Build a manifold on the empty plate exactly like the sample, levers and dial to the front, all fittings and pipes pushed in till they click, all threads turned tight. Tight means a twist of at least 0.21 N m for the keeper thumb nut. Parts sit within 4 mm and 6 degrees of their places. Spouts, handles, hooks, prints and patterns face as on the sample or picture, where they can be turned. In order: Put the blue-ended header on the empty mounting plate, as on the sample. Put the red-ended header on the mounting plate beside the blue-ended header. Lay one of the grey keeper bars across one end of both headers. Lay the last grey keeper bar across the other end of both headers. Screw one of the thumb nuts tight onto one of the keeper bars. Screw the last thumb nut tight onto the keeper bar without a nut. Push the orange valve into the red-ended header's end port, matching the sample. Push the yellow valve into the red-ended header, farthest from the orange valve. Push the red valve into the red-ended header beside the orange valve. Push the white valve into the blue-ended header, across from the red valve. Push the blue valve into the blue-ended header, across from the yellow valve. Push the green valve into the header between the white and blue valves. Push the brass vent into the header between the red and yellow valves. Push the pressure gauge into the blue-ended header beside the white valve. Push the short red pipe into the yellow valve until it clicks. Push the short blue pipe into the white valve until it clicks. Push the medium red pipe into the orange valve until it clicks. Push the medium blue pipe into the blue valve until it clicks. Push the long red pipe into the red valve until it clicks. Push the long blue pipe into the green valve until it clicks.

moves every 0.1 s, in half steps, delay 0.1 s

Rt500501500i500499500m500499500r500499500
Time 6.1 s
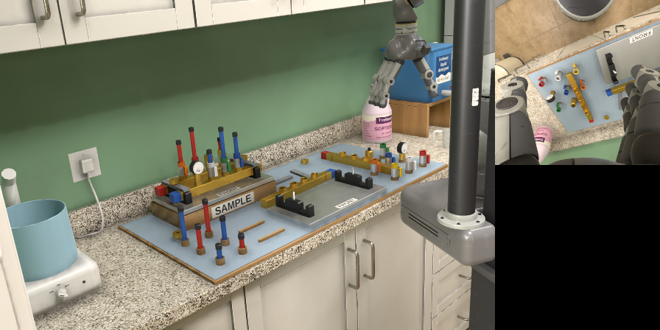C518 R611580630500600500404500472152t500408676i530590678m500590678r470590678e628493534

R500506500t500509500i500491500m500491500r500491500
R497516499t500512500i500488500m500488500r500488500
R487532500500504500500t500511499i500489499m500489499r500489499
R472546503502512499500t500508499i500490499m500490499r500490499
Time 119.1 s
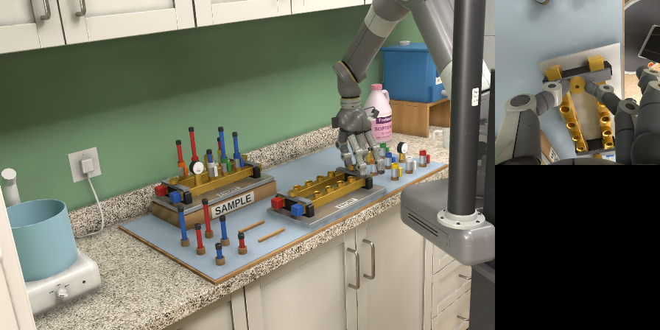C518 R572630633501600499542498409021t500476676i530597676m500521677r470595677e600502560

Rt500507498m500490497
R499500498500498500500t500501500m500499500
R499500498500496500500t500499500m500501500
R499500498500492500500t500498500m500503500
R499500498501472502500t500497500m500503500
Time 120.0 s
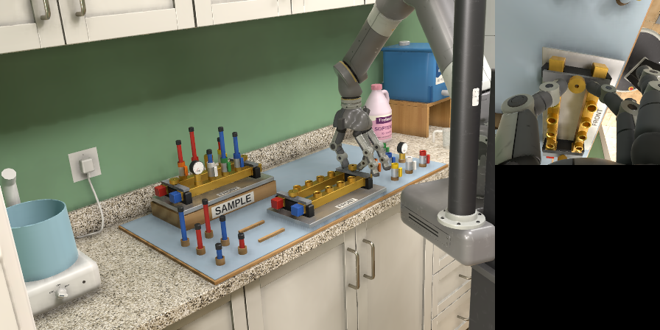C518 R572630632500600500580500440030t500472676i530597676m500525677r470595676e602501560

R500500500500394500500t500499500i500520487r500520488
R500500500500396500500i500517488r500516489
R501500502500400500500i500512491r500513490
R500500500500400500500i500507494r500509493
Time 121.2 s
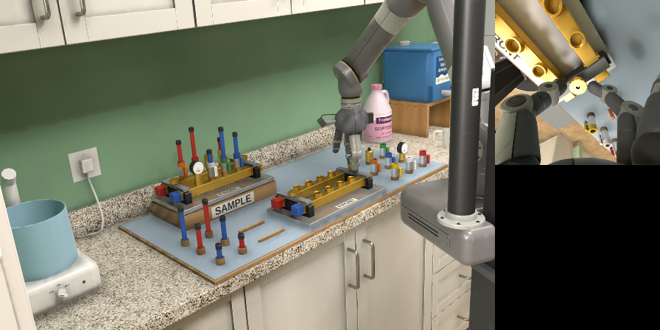C518 R571630633500600500497500600032t500471676i530621660m500526678r470623659e611501565

R502500499501400502500
R502500499503400501500i500503497
R502498499504402503500
R500498500503406505500i500503497
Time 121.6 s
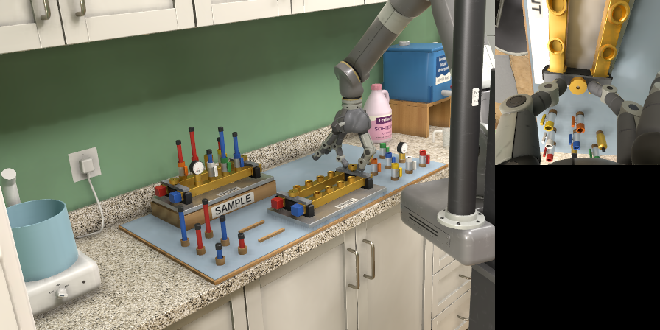C518 R572630632499600501423498563032t500471676i530619662m500526678r470623659e614501566

R501500502501408506500i500503497
R503500501501410506500i500506494
R503500501500408504500
R501500502499406503500i500507494
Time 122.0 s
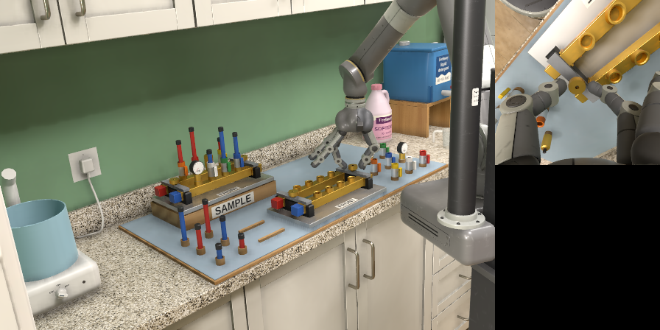C518 R572630633494600500400494507032t500471676i530618663m500526678r470623659e619500567

R499500503499406503500
R499500503499412503500i500503497
R500500500501422502500i500503497
R500500500500446500500i500503497
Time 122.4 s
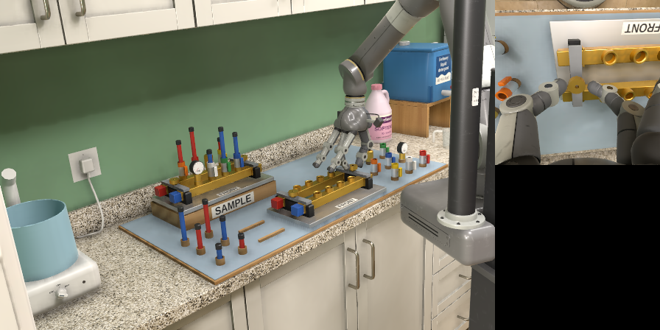C518 R572630633494600495425492435032t500471676i530621660m500526678r470623659e622502571

hold
R500500500500496500500
Ri500505496
hold
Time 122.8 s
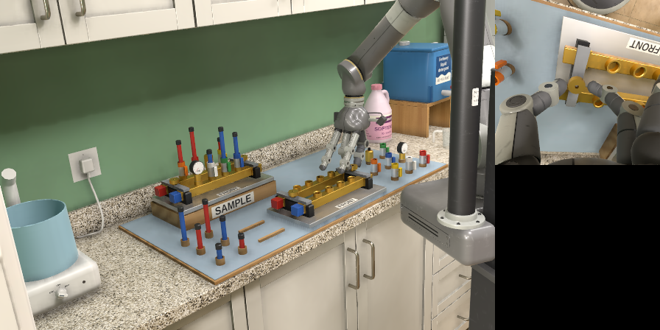C518 R572630633495600494437492423032t500471676i530622660m500526678r470623659e622502573

Rt500504500i500502498m500496500r500502498
R500500500500502500500
Rt500504500
R500498500500502500500t500499500m500500501
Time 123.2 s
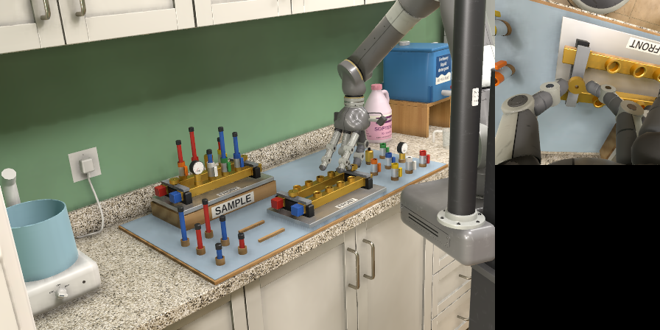C518 R572630633495600494436492423027t500473676i530625657m500523678r470622659e622502573

Rt500503499i500498501m500496499r500502498
R500500500500502500500t500508497i500494505m500489496r500499501
R500500500500516500500t500513496i500493506m500482493r500495504
R502500499500540500500i500492506m500483493r500492506
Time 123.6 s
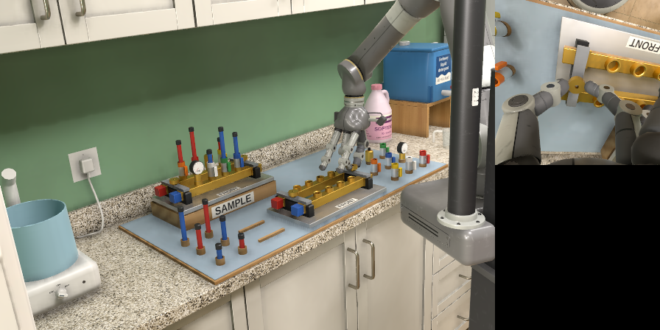C518 R572630633495600494434492425023t500475675i530621660m500521677r470621661e622502572

R502500499500564500500t500513496i500492506m500482494r500491507
R499500498501584497500i500492506r500492506
R501500497501594497500i500492505r500492505
R501500497501594497500i500492505m500482493r500496503
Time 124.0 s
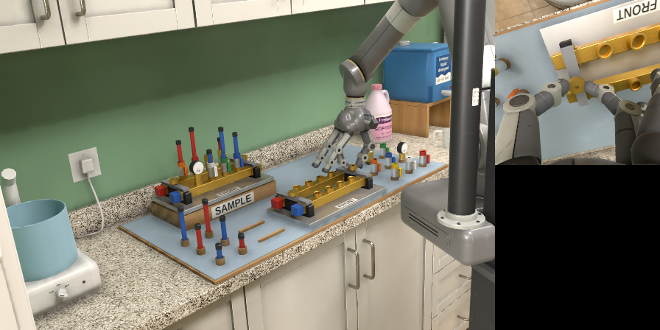C518 R572630633493600498405493469022t500476675i530612667m500521677r470611668e621501570

R499500498500592496500i500492505r500497502
R499500498497592495500i500492505r500496502
R499500498497594495500i500492504r500499501
R499500498497594495500i500494503r500498501
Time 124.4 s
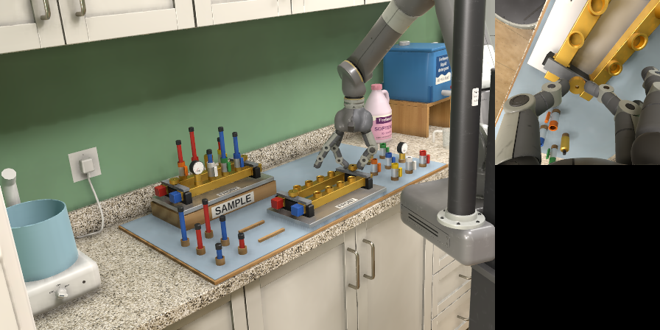C518 R571630633496600501408496539022t500476675i530602673m500521677r470605672e617500566

R499500498497596495500i500495502r500498501
R501502497496600497500i500496502r500499501
R501500497497602499500r500498501
R501500497497602499500
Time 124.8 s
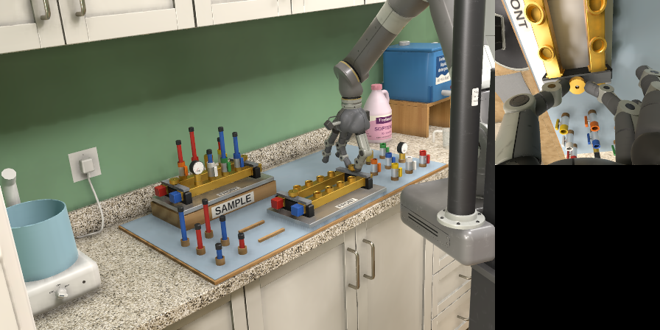C518 R571630633499600501459499591022t500476675i530596676m500521677r470605672e613501565

R501502497497600499500r500502498
R501500497500600500500
R501500497500602500500
R501500497500602500500
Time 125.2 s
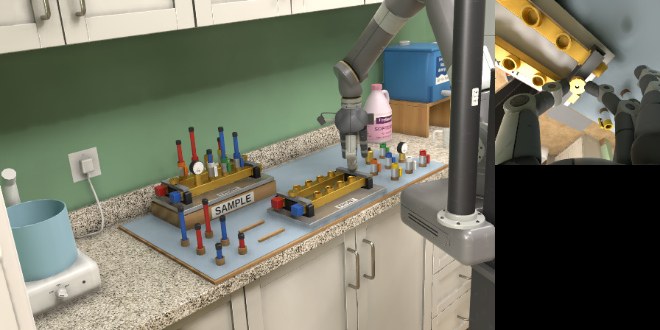C518 R572630633500600501534499594022t500476675i530595676m500521677r470600675e610501564

R499502498498600501500
R498500496498600501500
R498500496500600500500
R498500496500602500500
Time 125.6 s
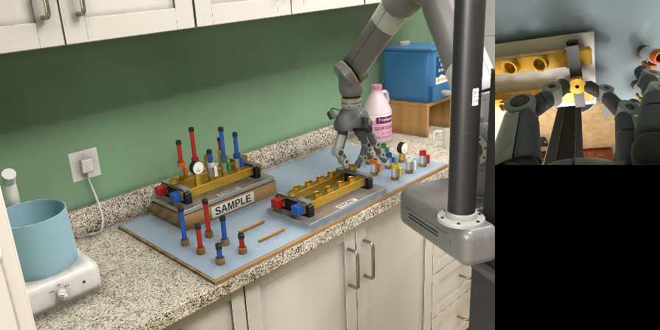C518 R572630633500600500590500544022t500476675i530595676m500521677r470601675e608501563

R499500498500602500500
R499500498498600501500
R499500498498600501500
R499500498500604500500
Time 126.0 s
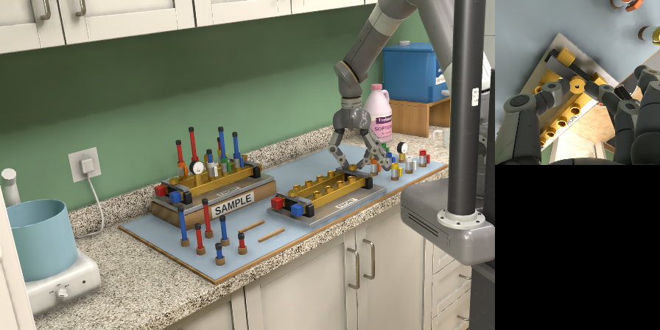C518 R572630633500600500595500468021t500476675i530595676m500521677r470601675e604501561

R499500498500604500500
R499500498499590498500
R499500498496572497500
R497500499496542497500
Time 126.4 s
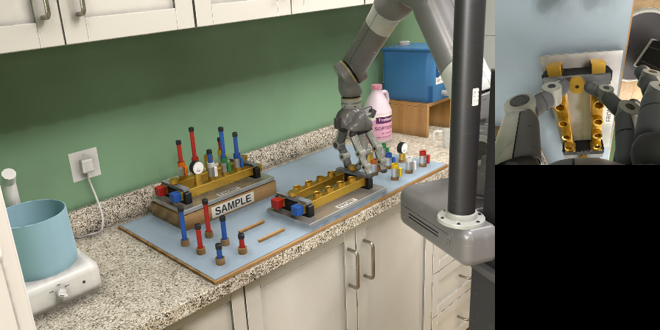C518 R572630633501600499550499413021t500476675i530595676m500521677r470601675e601502559

hold
R499500498500502500500
hold
hold
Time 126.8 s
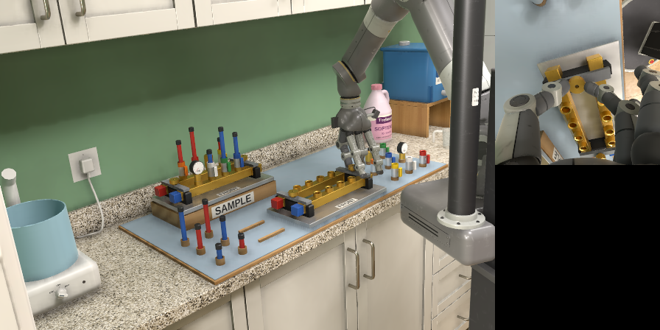C518 R572630633501600498538498408021t500476675i530595676m500521677r470601675e599502560

Rt500510496m500486495r500506497
R499500498500496500500t500504499m500494499r500502499
Rt500499500m500501500r500499500
R499500498501492502500t500498500m500502500
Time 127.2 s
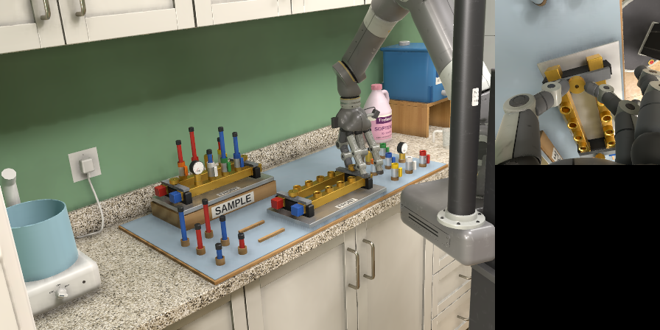C518 R572630633501600498539498408023t500475676i530595676m500521677r470604673e599502560

R499500498501470502500t500497500m500503500r500498501
R500500500504446503500
R500500500504420503500i500506497m500502500r500505498
R503500501503402501500i500514493m500502500r500510494
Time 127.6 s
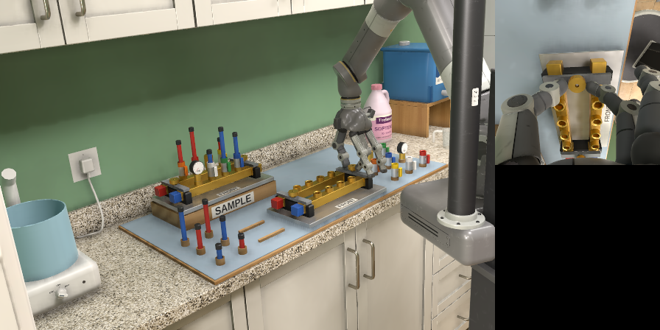C518 R571630633500600500564500423028t500472676i530595676m500524677r470602674e601502559

R503500501500398500500i500517491r500513491
R500500500500398500500i500516490m500502501r500512491
R500500500500398500500t500499500i500513491r500507494
R500500500500400500500i500510492
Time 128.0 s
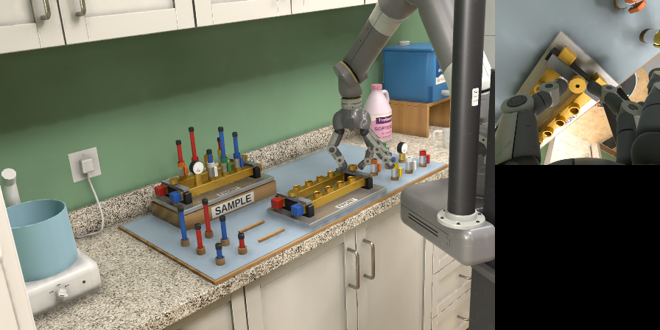C518 R571630632500600500600500491031t500472676i530613666m500526678r470613667e605501561

R501498502500400500500i500508493m500501500r500512490
R500498500500400500500i500506495
R500500500500400500500r500511491
R500500500500400500500r500505496
